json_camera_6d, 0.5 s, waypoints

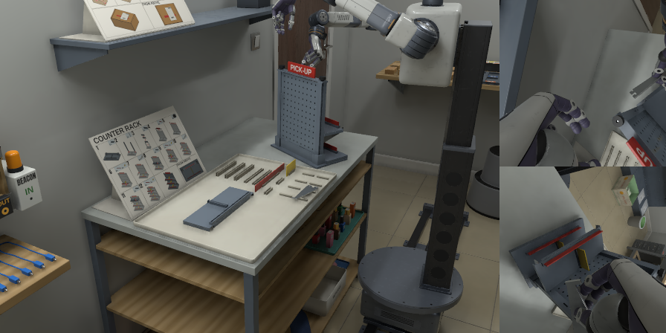R 238 -443 2128, -69 70 17, 57 68 -46, 0, tips 13 43 123, 25 56 126, 5 54 125, -10 43 56, -20 38 54. L 147 -565 1972, -2 100 -10, 56 -7 -83, 43, tips 15 -18 125, 23 -75 125, 6 -75 125, -10 -40 66, -22 -39 59. Base. Camera 791, -2 -92 -40
{"right": {"position": [0.238, -0.443, 2.128], "rotation": [0.437, 0.217, 0.873, 0.574, 0.680, -0.457], "gripper": 0.000, "thumb": [0.013, 0.043, 0.123], "index": [0.025, 0.056, 0.126], "middle": [0.005, 0.054, 0.125], "ring": [-0.010, 0.043, 0.056], "little": [-0.020, 0.038, 0.054]}, "left": {"position": [0.147, -0.565, 1.972], "rotation": [0.831, 0.070, 0.552, 0.556, -0.070, -0.828], "gripper": 0.043, "thumb": [0.015, -0.018, 0.125], "index": [0.023, -0.075, 0.125], "middle": [0.006, -0.075, 0.125], "ring": [-0.010, -0.040, 0.066], "little": [-0.022, -0.039, 0.059]}, "base": [0.000, 0.000, 0.000]}

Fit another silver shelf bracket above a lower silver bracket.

{"right": {"position": [0.234, -0.379, 2.151], "rotation": [0.531, 0.223, 0.818, 0.736, 0.356, -0.575], "gripper": 0.001, "thumb": [0.016, 0.072, 0.108], "index": [0.022, 0.046, 0.123], "middle": [0.005, 0.037, 0.115], "ring": [-0.010, 0.042, 0.056], "little": [-0.019, 0.038, 0.055]}, "left": {"position": [0.147, -0.564, 1.972], "rotation": [0.831, 0.070, 0.552, 0.556, -0.070, -0.828], "gripper": 0.043, "thumb": [0.015, -0.017, 0.125], "index": [0.024, -0.075, 0.125], "middle": [0.006, -0.075, 0.125], "ring": [-0.010, -0.040, 0.065], "little": [-0.021, -0.039, 0.059]}, "base": [0.000, 0.000, 0.001]}
